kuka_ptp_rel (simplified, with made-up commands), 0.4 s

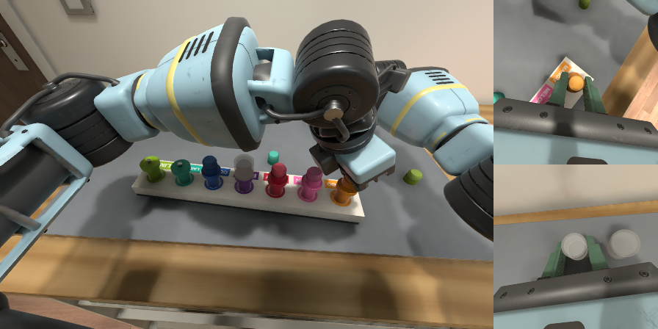R joints 117 8 -74 29 -106 47 3, 847 -146 30, 66 23 -71, 30 -95 -3, 35. L joints 123 8 -75 101 -103 79 32, 471 -123 109, 24 -44 -86, -88 -47 0, 25. Torso joints 328. Base. Head 10 46. Camera 218 14 369, 68 12 -72, 17 -98 0

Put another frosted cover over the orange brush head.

R: PTP_REL {A1 -0.04, A2 -0.57, A3 0.25, A4 -1.28, A5 0.38, A6 -0.18, A7 -0.95}
R: GRIP(32.7)
L: PTP_REL {A1 -1.46, A2 0.29, A3 -1.70, A4 0.44, A5 -1.63, A6 -1.57, A7 0.21}
L: GRIP(0.0)
